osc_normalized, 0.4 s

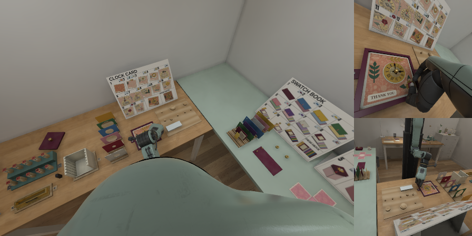R 524 -7 8, 0 0 -100, 87 -49 0, 8, tips 23 37 128, 24 75 130, 8 53 84, -13 48 76. Base. Camera 98 -21 832, 53 -17 -83, -30 -96 0

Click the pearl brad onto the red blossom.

[-0.023, -0.007, 0.118, 0.000, 0.000, 0.000, 0.86, 0.000, 0.000, 0.000, 0.000, 0.000, 0.000, 0.000, -0.005, 0.013, 0.000, -0.001, 0.010, 0.000, 0.000, 0.000]
